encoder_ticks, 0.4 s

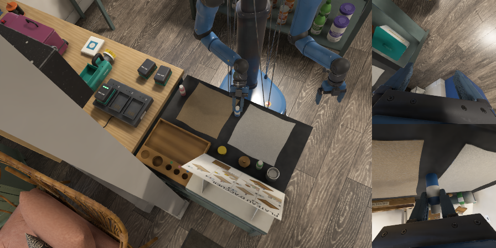R joints -35 -26 125 -35 -67 51, 404 -135 910, 73 -14 -67, 19 98 1, 29. L joints 22 -8 125 6 -102 -20, 404 321 916, 26 0 -97, 0 100 0, 94. Torso joints 723. Base. Camera 1051 -235 2278, -39 -12 -91, 3 99 -14
1653,1757,3473,1648,1291,2623,29,2294,1955,3466,2111,884,1825,94,723,0,0,2048

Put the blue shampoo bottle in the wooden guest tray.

1840,1769,3535,1803,1333,2374,23,2293,1955,3466,2111,884,1826,94,723,0,0,2048
